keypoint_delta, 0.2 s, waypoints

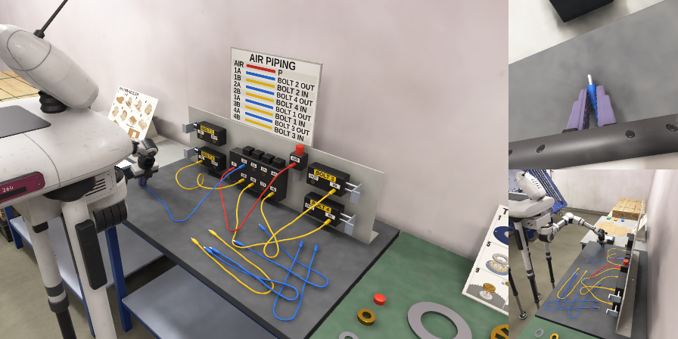R -478 835 1464, -29 91 31, 75 1 66, 12. Base. Camera 1705, 2 46 89, 100 -4 0

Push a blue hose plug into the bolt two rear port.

R515476493515500516499500497 B500500500
